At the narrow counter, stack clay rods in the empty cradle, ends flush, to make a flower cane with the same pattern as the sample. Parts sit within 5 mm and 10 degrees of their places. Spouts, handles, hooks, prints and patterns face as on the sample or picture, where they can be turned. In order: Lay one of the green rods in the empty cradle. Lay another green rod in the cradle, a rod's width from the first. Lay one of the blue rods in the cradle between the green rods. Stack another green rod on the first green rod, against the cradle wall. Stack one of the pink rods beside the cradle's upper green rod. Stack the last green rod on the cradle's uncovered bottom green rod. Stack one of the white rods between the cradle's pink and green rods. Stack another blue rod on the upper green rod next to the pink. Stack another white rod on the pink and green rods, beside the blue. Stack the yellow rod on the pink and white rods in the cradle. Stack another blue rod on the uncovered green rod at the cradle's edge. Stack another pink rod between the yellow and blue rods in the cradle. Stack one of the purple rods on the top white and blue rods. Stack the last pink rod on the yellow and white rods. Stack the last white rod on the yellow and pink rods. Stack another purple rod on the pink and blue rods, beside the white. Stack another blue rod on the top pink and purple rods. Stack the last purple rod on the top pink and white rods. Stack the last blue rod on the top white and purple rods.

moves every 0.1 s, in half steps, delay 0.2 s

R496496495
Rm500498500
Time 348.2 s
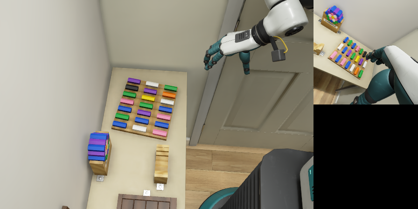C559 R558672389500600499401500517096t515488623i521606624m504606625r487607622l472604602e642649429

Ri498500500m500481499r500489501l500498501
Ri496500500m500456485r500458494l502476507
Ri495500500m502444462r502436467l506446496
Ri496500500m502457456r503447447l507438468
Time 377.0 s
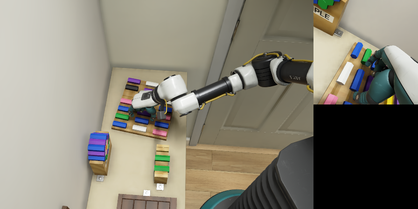C559 R494748389499600495402500522042t515508624i515585625m506544574r490541566l479539560e597684398

R500516497t500504500i500495500
R501508498t500504500i500495500
Ri500495500
Rt500503500i500495500
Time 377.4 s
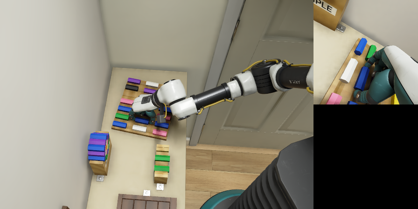C559 R493754389499600495402500521036t515511624i515580625m506544574r490541566l479539560e597688394

R501492498t500501500i500498500
R501480498t500506499i500494499m500500498r500500498l500501498
R501462496t501507499i501494499m500500497r500500497l501500497
R502442494500498500500t501508499i501492499m500500497
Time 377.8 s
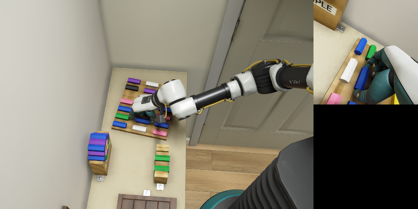C559 R494753389499600495402500522033t515512625i515578626m506544574r490541566l479539560e597688394

R511434476m500500497r500500497l501500497
R521436448500494500500m500500497r500500497
R533452422500492500500m500500497l500500497
R538470409500490500500m500500497r500500497l500500498
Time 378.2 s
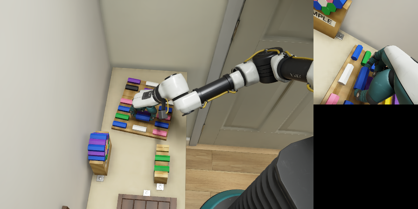C559 R495741385498600495402499520032t515513624i515577625m506544569r490540562l479539556e598681402

R540482400498492499500
R538486399498490499500m500500497r500501498l500501498
R539486402500490500500
R540488403501490498500
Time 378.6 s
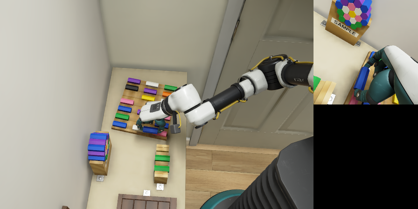C559 R502737368499600495401499514032t515513624i515577625m506544567r490540559l479539554e602687397

R537494408501492498500m500501499r500501499l500501499
R531506418500492500500
R523520440500494500500
R514530465
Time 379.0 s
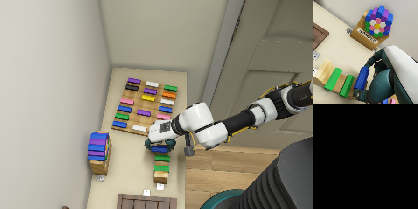C559 R510736349499600495400500508032t515513624i515577625m506544564r490541558l478541552e609700377

R504526488
R501514498
hold
hold
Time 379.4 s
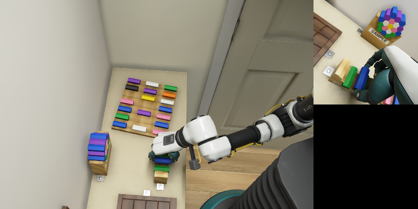C559 R513741343500600495400500506033t515513624i515577625m506545564r490542558l478541552e614705364

R501498496
hold
R500500497
R498516499
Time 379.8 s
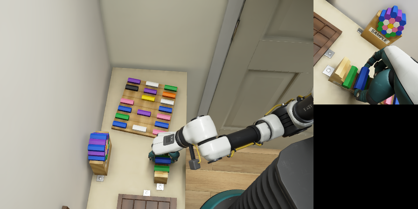C559 R513741343500600495400500506033t515513624i515577625m506545564r490542558l478541552e614705364

R497532498
R497534498
R500524497t499506500i500494500
R500510497t500502500i500498500
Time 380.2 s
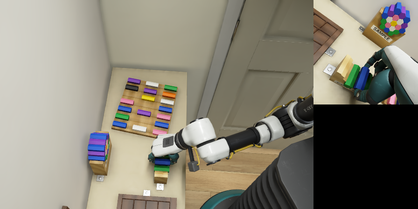C559 R512746343500600495400500506033t515513624i515577625m506545564r490542558l478541552e614705363

R501504498t500499500i500501500
Rt500497500i500503500
Rt500495500i500505500
R500498497t500494500i500507500m500499504r500500503l500499503
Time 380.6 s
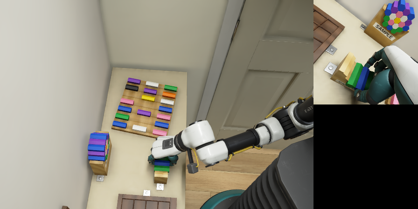C559 R512748343500600495400500506034t515512624i515579625m506545564r490542558l478541552e615705362

Rt500497500i500505500m500500506r500500504
Rm500500506r500499503
R500496497t500501500m500500506r500500502l500500502
R500486497r500500502
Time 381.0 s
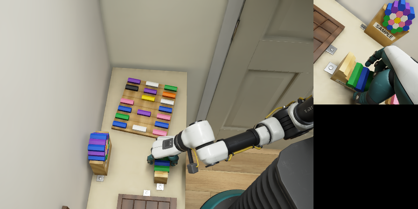C559 R512748343500600495400500506042t515507624i515585625m506544569r490542561l478540555e615705362

R500472500m500499503r500500502l500500502
R495454506r500500502
R487446518m500500501r500500502l500500502
R466454542500504500500r500500502
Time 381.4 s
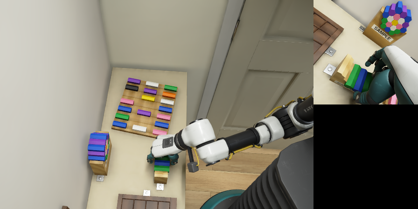C559 R512745343499600495400500506041t515508624i515585626m506543574r490541563l478540557e614705363

R446472565500506500500
R436490579500508500500r500499501l501500501
R436500582500508500500r500499501l501499501
R437502580500508500500
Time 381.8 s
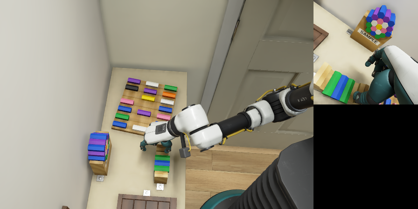C559 R505737353499600495400500509041t515508624i515585626m506544574r490541565l478540558e607701375

R437502580500506500500
R437502580500508500500
R436502582502508501500
R437502580502508501500
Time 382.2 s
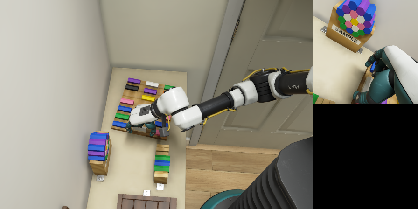C559 R490739372500600494401501515041t515508624i515585626m506544574r490540566l479539559e593691390

R438504579502508501500
R444514571
R455524556502504501500
R475532534502504501500
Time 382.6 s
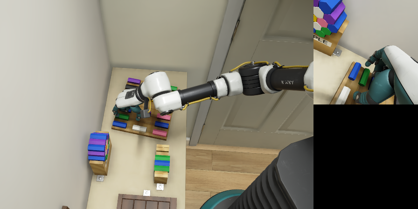C559 R479740387499600495402500519041t515508624i515585626m506544574r490540566l479539559e585687391

R490532513
R499520502
hold
hold
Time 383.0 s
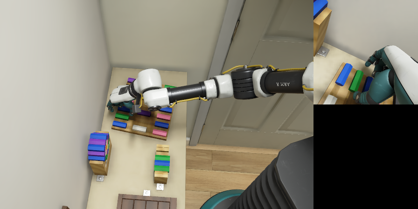C559 R474747394499600495402500521041t515508624i515585626m506544574r490540566l479539559e578688387

hold
R504514498
R504530498t500505500i500495500
R504532498
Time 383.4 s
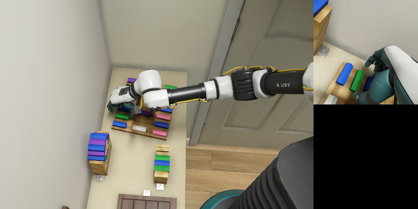C559 R474748393499600495402500521041t515508624i515585626m506544574r490540566l479539559e578689385

R501522498
R501510498t500504500i500495500
R501502498i500495500
Rt500503500i500495500
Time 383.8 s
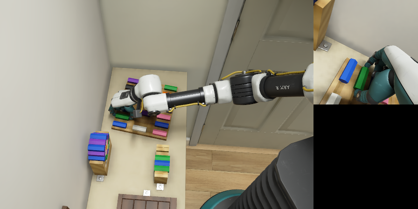C559 R474754393499600495402500521034t515513624i515580626m506544574r490540566l479539559e577690383

Ri500497500
R502486497t501507499i501493499m500500497r500500497l500500498
R504472495l501500497
R506454482500498500500t501508499i501492499m500500497
R510446463m500500497r500500497l501501497
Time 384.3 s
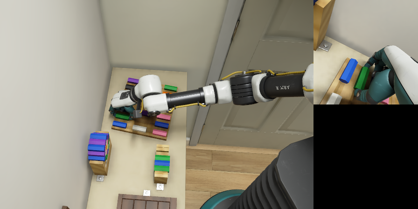C559 R474753393499600495402500521032t515514624i515578625m506544573r490540564l479539558e577690382

R517450430500496500500m500500497
R525462406500494500500m500500497r500500497l500500498
R529470394500492500500m500500497r500500497l500500498
R533472392500492500500
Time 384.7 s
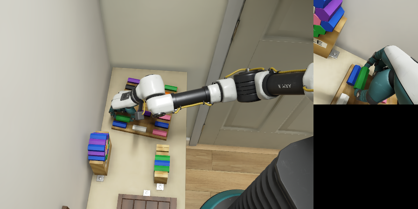C559 R477743381499600495402500518032t515514624i515578625m506544569r491540561l479540555e582691384

R546474402498494499500m500500497r499501498
R560478410498494499500m500501498l500501499
R572480417498492499500
R579482422500492500500
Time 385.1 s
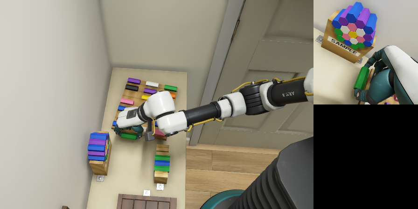C559 R486738361499600495401500514032t515514624i515578625m506544565r490541558l479540553e589698376

R580482423500492500500m500500499r500502499
R580484423500494500500
R574486428498494499500
R564492438500494497500
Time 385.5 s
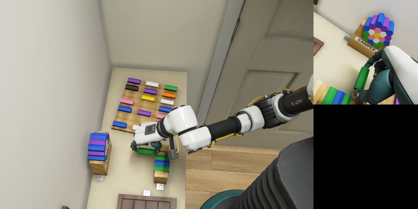C559 R500735347499600495400499509032t515514624i515578625m506545565r490542558l478541552e599703369

R545506456
R528518473500498500500
R511516488500498500500
hold
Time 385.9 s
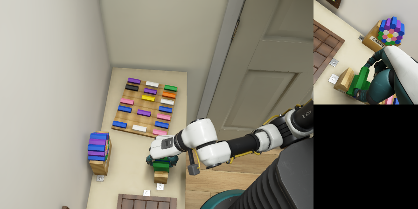C559 R512735337500600495400500506032t515514624i515578625m506544564r490543557l478541552e611707355

hold
hold
hold
R500516497
R497532498
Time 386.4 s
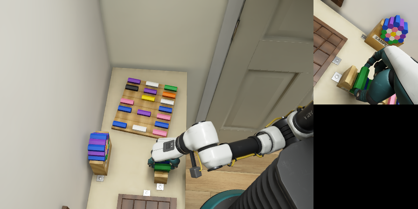C559 R512737336500600495400500505032t515514624i515578625m506544564r490543557l478541552e613707353

R498534499
R498522499t500506500i500494500
R501510498t500502500i500498500
R500504497t500499500i500501500
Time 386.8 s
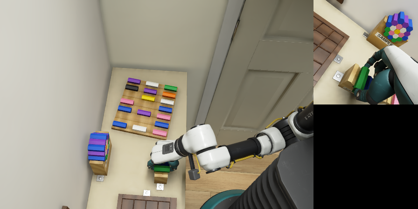C559 R512742336500600495400500505032t515514624i515578625m506545564r490543557l478541552e614707353

Rt500497500i500503500
Rt500495500i500505500
Rt500494500i500507500m500499504r500500502l500500502
Rt500497500i500505500m500500506r500497504l500499503
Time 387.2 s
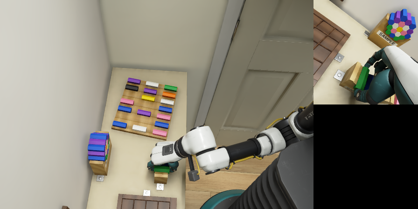C559 R512744336500600495400500506035t515513624i515580626m506544564r490543557l478541552e614707353

Ri500502500m500500506r500498506
R501494498m500500506l501498503
R501484498r500500504l501498503
R502472501m500500503l501499503
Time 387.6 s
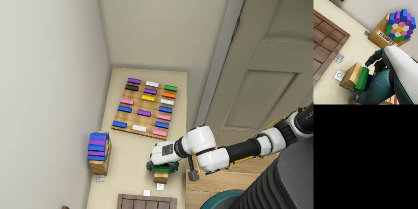C559 R512744336500600495400500505042t515508624i515586626m506544570r490540562l478540555e614707353

R500456510500502500500r500500502
R502446527m500500501
R503464560500504500500r500500501l500501501
R506490589500506500500
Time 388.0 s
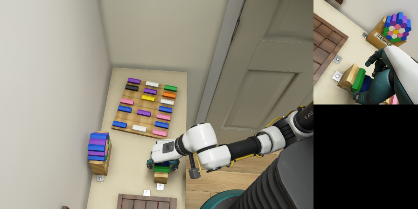C559 R512737337499600495400500506042t515508624i515585626m506544574r490540565l479538558e612706358

R505510606500508500500
R507516608500510500500
R505518606500510500500
R505518606500508500500
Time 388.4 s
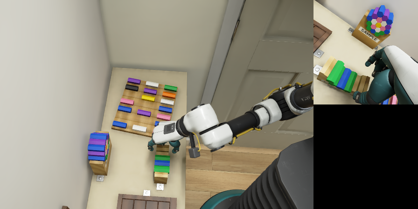C559 R513735353499600495400500510041t515508624i515585626m506544574r490540566l479539559e612698381

R503518605500508500500
R505518604500508500500
R505520594500508500500
R503522580501506498500
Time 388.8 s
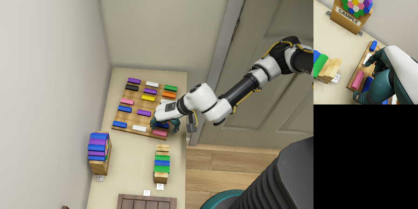C559 R514740378499600495401500517041t515508624i515585626m506544574r490540566l479539559e608666413

R501524556500506500500
R500524530
R502516511
hold
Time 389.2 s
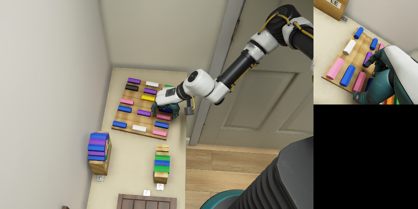C559 R515745393499600494402500521041t515508624i515585626m506544574r490540566l479539559e605659417

hold
hold
R497514500
R497530500503500500500t500505500i500496500
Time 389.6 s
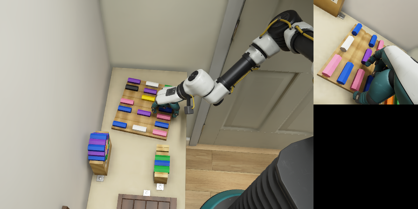C559 R515747394499600494402500521041t515508624i515585626m506544574r490540566l479539559e606660416

R498534499
R500524497t500505500i500496500
R500512497500500500500t500504500i500496500
R500504497t500504500i500495500
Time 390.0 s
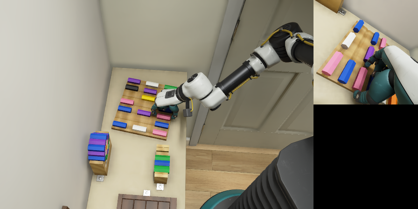C559 R515752394499600495402500521037t515511624i515583626m506544574r490540566l479539559e610670411

Ri500495500
Rt500501500i500498500
R500486497t500506499i500494499m500500498r500500498l500500499
R501472496t501507499i501493499m500500497r500500497l500500497
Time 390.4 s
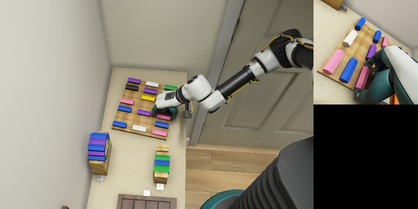C559 R515754394499600495402500521033t515514624i515579626m506544574r490540566l479539559e611672410

R499456484t501508499i501492499m500500497l501500497
R499448464500498500500m500500497r500500497
R496448435500494500500m500500497r500500497l501501498
R496456412500492500500m500500497l500500498
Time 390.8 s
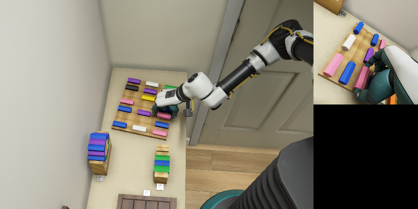C559 R515747391499600495402500521032t515515624i515578625m506544571r490540563l479539556e608664415

R494462398500492500500m500500497r500500497l500500498
R495466396500492500500m500500497l500500498
R494468395500490500500
R495468396500490500500m500501498r500501498l500501499
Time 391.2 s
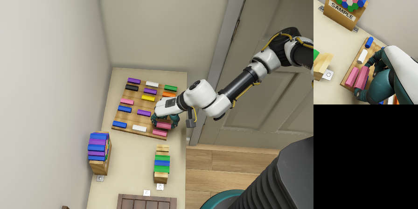C559 R514740375499600495401500516032t515515624i515578625m506544567r490540560l479540554e609671410

R494468395500492500500
R494470398501492498500
R494484408501492498500m500500499r499501499l500501499
R496500422500492500500
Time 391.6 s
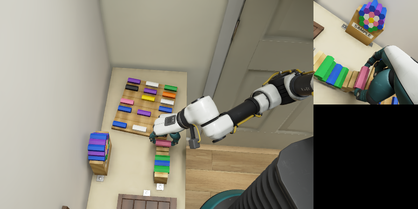C559 R513734354499600495401499510032t515515624i515578625m506545565r490541558l478541553e612694388

R498518449
R498526476
R500520493
hold
